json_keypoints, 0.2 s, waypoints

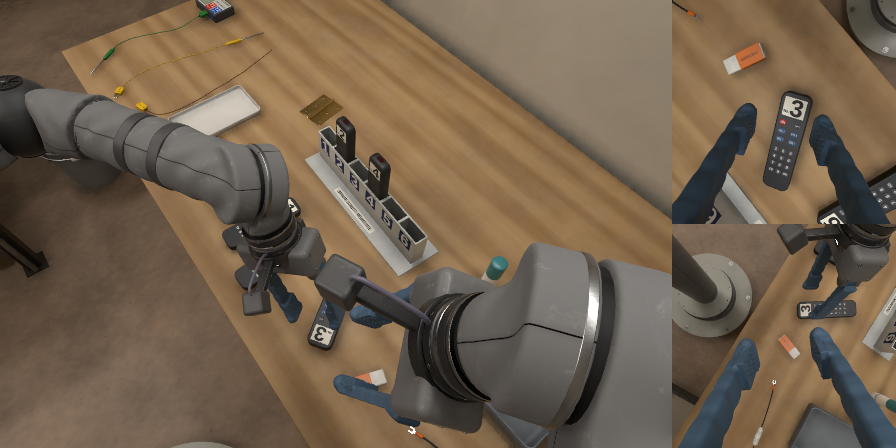R 462 -154 296, -8 44 -89, 85 50 17, 50. L 501 -30 101, 1 -33 -95, -46 84 -30, 52. Camera 354 -233 736, 37 38 -85, 70 -71 -2
{"right": {"points": [471.0, -206.3, 403.0, 431.9, -170.8, 289.7, 491.3, -136.2, 301.6]}, "left": {"points": [499.7, 9.1, 214.2, 484.6, 0.3, 90.1, 517.6, -60.3, 111.4]}}

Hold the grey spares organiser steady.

{"right": {"points": [471.0, -205.3, 403.6, 431.8, -171.1, 290.0, 490.9, -135.9, 301.6]}, "left": {"points": [492.7, -37.7, 196.3, 475.8, -6.5, 74.6, 510.3, -80.2, 78.2]}}
